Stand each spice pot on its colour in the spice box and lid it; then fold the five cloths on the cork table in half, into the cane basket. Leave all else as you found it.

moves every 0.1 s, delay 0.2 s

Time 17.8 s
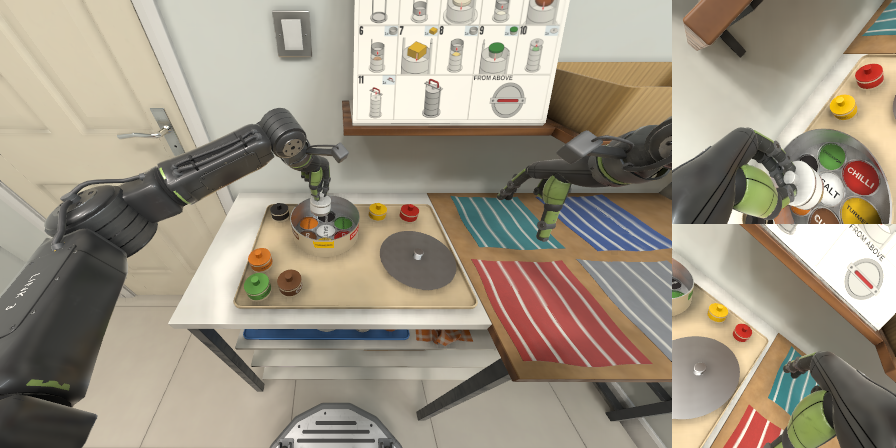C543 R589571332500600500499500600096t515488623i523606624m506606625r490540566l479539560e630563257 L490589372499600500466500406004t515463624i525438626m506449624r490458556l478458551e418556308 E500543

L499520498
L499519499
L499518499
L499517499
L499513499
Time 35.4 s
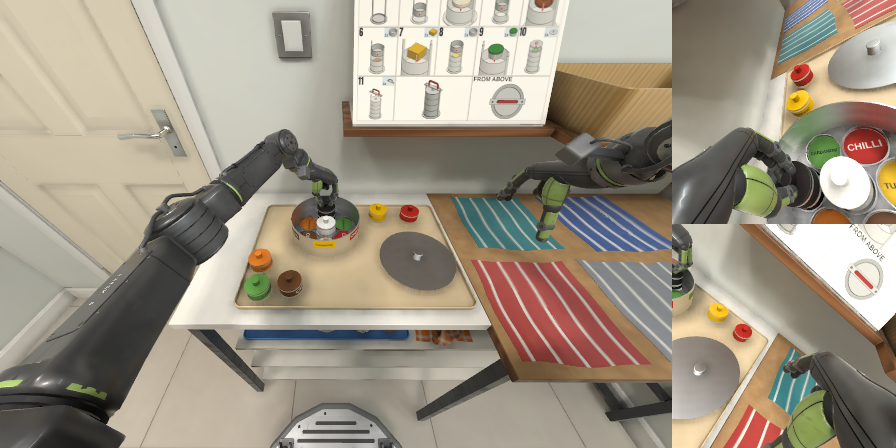C543 R589572332500600500499500600096t515488623i523606624m506606625r490540566l479539560e630563257 L492607389500600500410500457008t514464625i524441625m506442626r490457556l478458551e441564312 E500543

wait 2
L500500499
L500501499t502486495
L500502498
L499502498
L498503499
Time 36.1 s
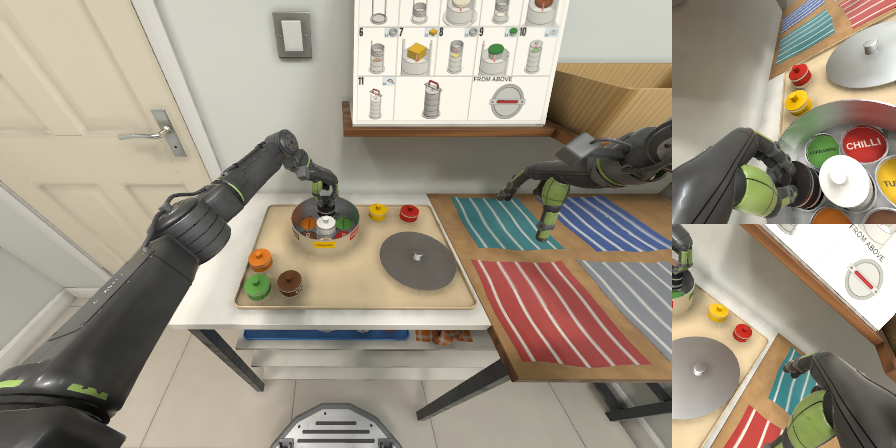C543 R589571332500600500499500600096t515488623i523606624m506606625r490540566l479539560e630563257 L492608389500600500409500457008t515465625i524441625m506442626r490457556l478458551e442564312 E500543

L499503499
L500503498
L499502498
L498503499
L499499499
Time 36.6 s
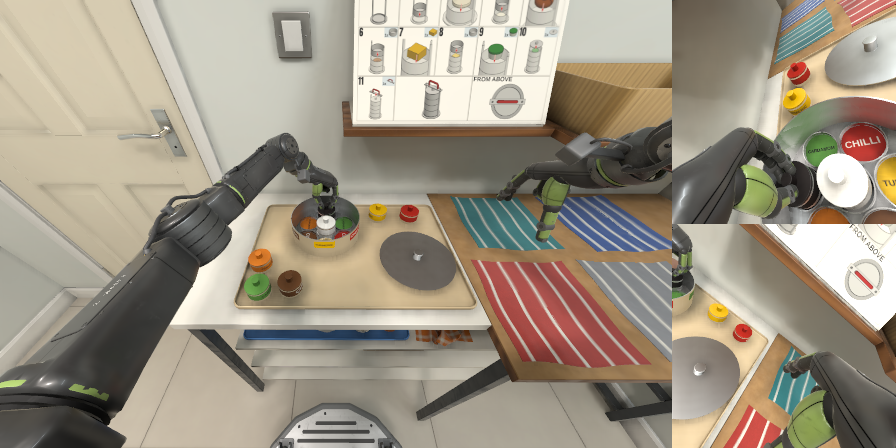C543 R589571332500600500499500600096t515488623i523606624m506606625r490540566l479539560e630563257 L492609389500600500410500457008t515465625i524441625m506442626r490457556l478458551e442565312 E500543

hold
hold
hold
hold
hold
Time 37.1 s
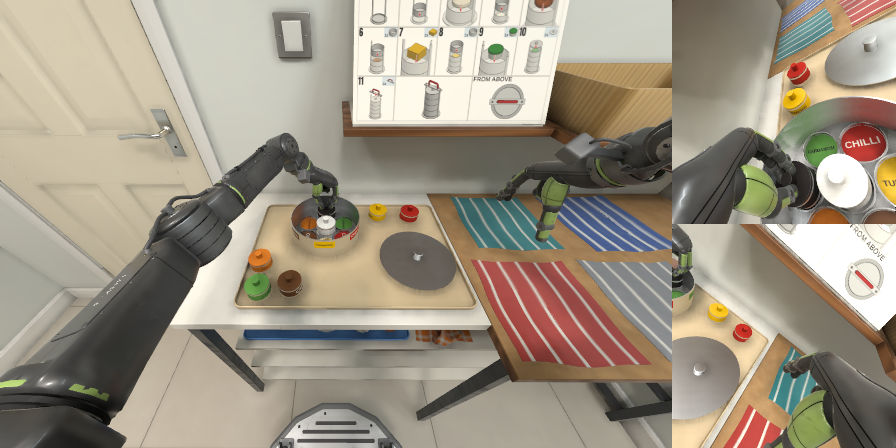C543 R589572332500600500499500600096t515488623i523606624m506606625r490540566l479539560e630563257 L492609389500600500410500457008t515465625i524441625m506442626r490457556l478458551e442565312 E500543

Lt500493498i499504499m500503499
Lt501500500i500501500m500501500
Lt500502500i500498500m500498500
Lt500504500i500496500m500495500
Lt500509500i500490500m500488500r500501502l500501501
Lt499510500i500490500m500488500r500503503l500501504
Lt499509499m500489500r500502506l500501503
Li499497500m500491500r500501504l501501505
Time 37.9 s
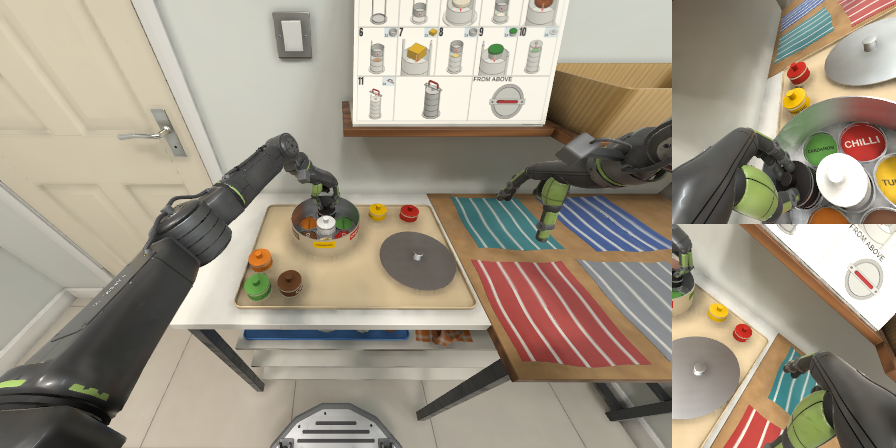C543 R589571332500600500499500600096t515488623i523606624m506606625r490540566l479539560e630563257 L492609389500600500410500457025t515473625i524432625m507435625r490458558l478459552e442565312 E500543

Lt500499500l500500503
Lm499494500r500500502l500500503
Lm499495501l500500502
Lm499496501r500500502
Lr500500502
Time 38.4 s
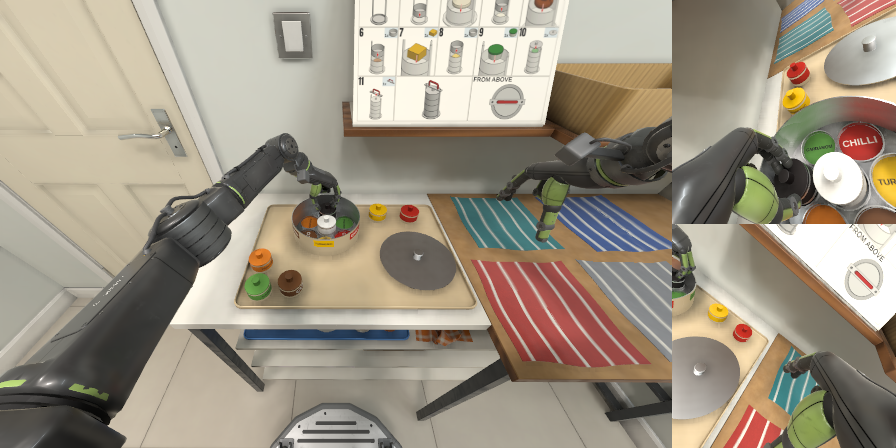C543 R589571332500600500499500600096t515488623i523606624m506606625r490540566l479539560e630563257 L492609389500600500409500458031t515475625i523429625m506430624r490460563l478460558e442565312 E500543

Li500501500m500497501r500500502l501500501
Lm500498502r500500502
Li501501500l500501501
Lm500499501
Li500502500
hold
L499495499
L499487499m499499500
L499480499
L499477498m500501500
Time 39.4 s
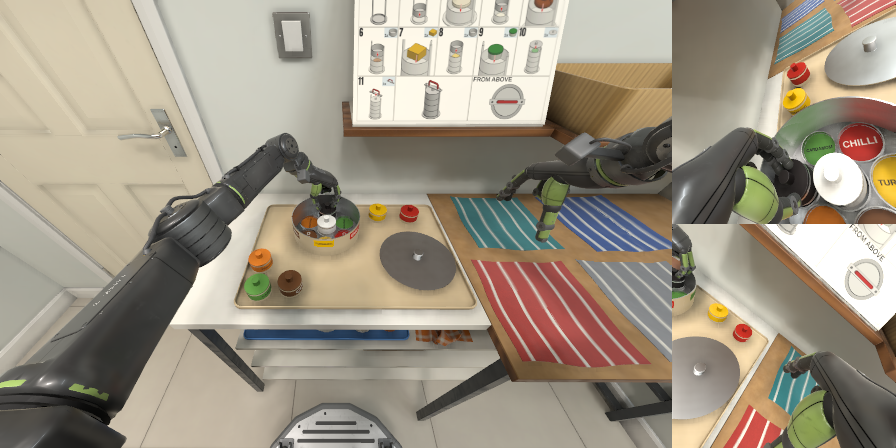C543 R589572332500600500499500600096t515488623i523606624m506606625r490540566l479539560e630563257 L492608389500600500409500457030t515475625i523431625m506429626r490460566l478461560e442564312 E500543

L498478497t500501500i500499500m501501500
L496482494500498500500
L493488490500496500500
L490493484500493500500
L488497479500490500500
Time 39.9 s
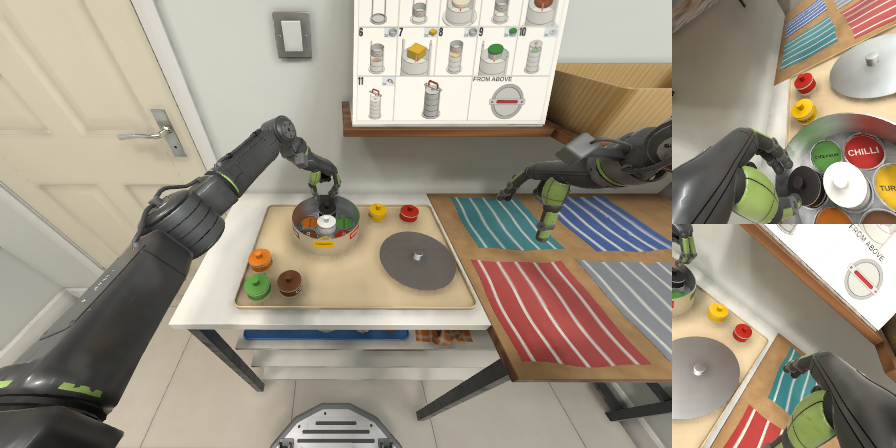C543 R589571332500600500499500600096t515488623i523606624m506606625r490540566l479539560e630563257 L491598388500600500410500456030t515476625i523431625m507430626r490460566l478461560e436561312 E500543

L487499477500489500500
L486499475500489500500e464505489
L486499474500488500500e465503487
L486499473500488500500t500501500i500499500e469503487
L485499473499488499500e471502486
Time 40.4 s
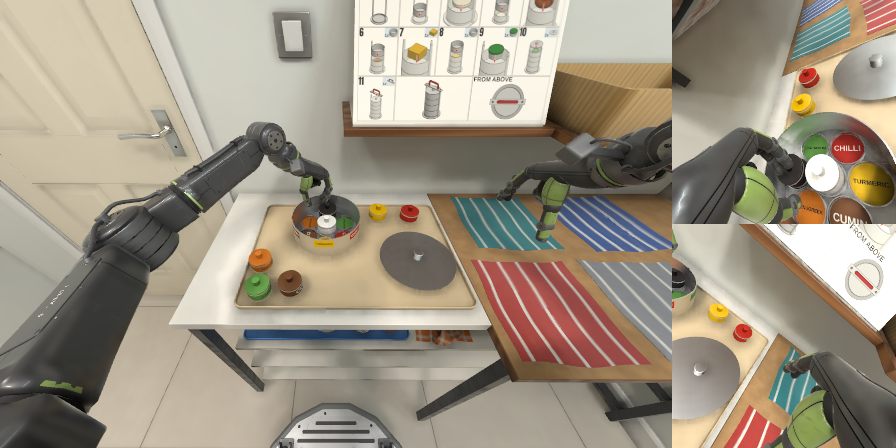C543 R589572332500600500499500600096t515488623i523606624m506606625r490540566l479539560e630563257 L484597376499600501421500439031t515476625i524431625m507430626r490460566l478461560e415565306 E500543

L484499473499487499500m500499500
L484499472500487500500
L484499471500487500500
L484499471499487500500
L483499472499487500500i500499500
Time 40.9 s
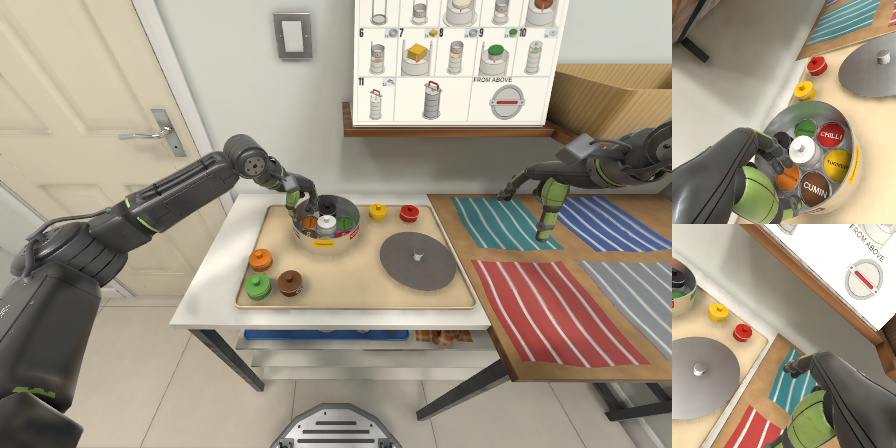C543 R589572332500600500499500600096t515488623i523606624m506606625r490540566l479539560e630563257 L477597362500600501437501422032t515477625i524430625m507429626r490460566l478461560e400566297 E500543

L484498472500487500500
L484498472500487500500t500501500
L484499473499487500500
L484500473499487500500m500499500
L485499474500488501500
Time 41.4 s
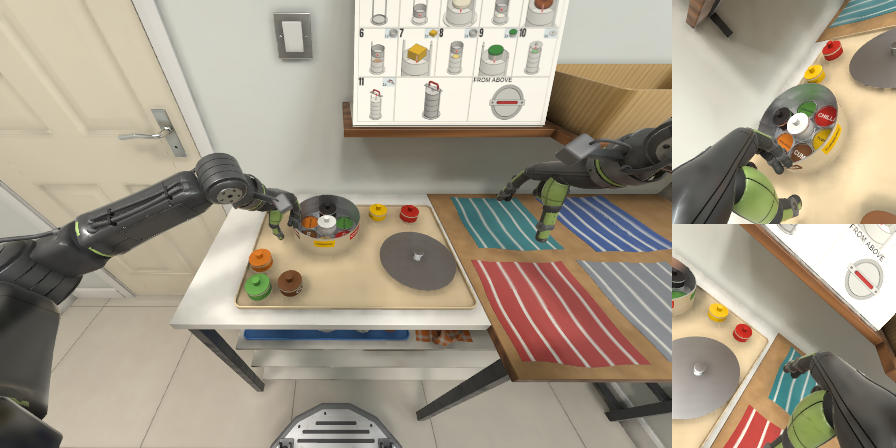C543 R589572332500600500499500600096t515488623i523606624m506606625r490540566l479539560e630563257 L468597347500600501459501409033t515477625i524429625m507429626r490460566l478461560e390566289 E500543

L486499475500488501500
L486499476500489500500
L487499476500489500500t500501500i500499500e489494489
L487499477499489500500e492494491
L487499479499490500500
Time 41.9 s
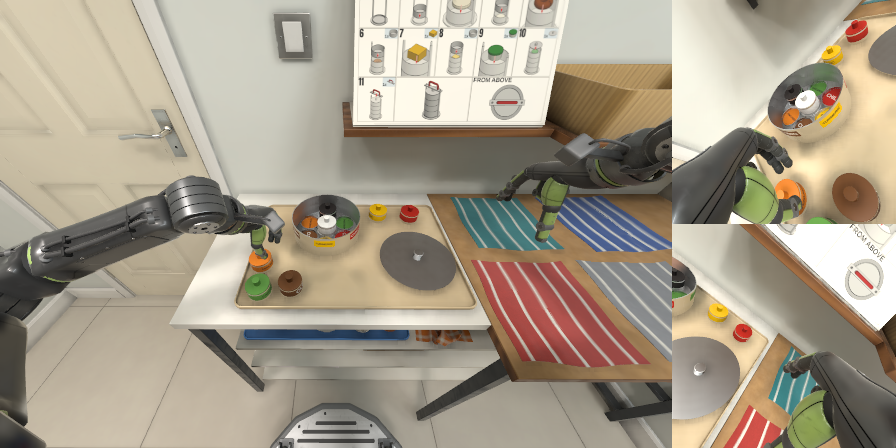C543 R589572332500600500499500600096t515488623i523606624m506606625r490540566l479539560e630563257 L460597332500600501483501401034t515478625i524428625m507428626r490460566l478461560e384565282 E500543

L488500480500491500500
L491502483500492500500
L493507487499494500500
L495512492
L498516496500499501500
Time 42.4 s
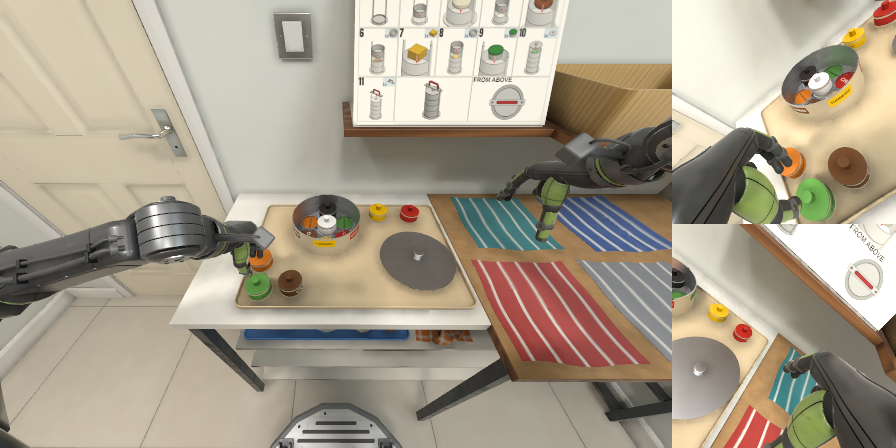C543 R589571332500600500499500600096t515488623i523606624m506606625r490540566l479539560e630563257 L454598323500600501498501400035t514478625i524428625m507428626r490460566l478461560e380565278 E500543

L499513499
L500506499
hold
hold
L499499500
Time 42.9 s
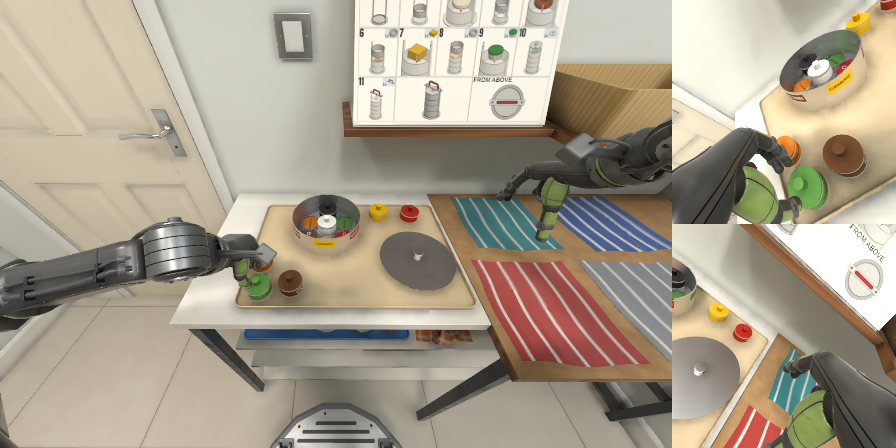C543 R589571332500600500499500600096t515488623i523606624m506606625r490540566l479539560e630563257 L454604321500600500500500400035t514478625i524428625m507428626r490460566l478461560e380567277 E500543

L499500500
L500502499
L501505499
L501505499
L501505499
L501505498
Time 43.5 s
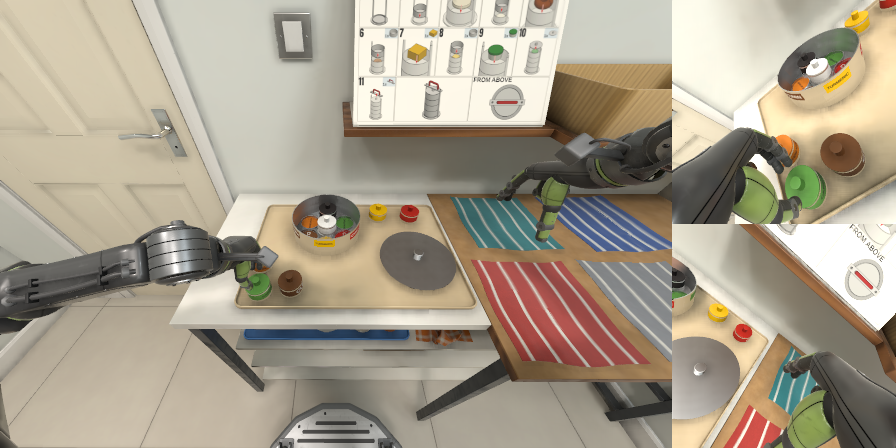C543 R589572332500600500499500600096t515488623i523606624m506606625r490540566l479539560e630563257 L454606321500600500500500400035t514478625i524428625m507428626r490460566l478461560e380568277 E500543

L500505499
L500504499
L500505499
L500505499
L499504499
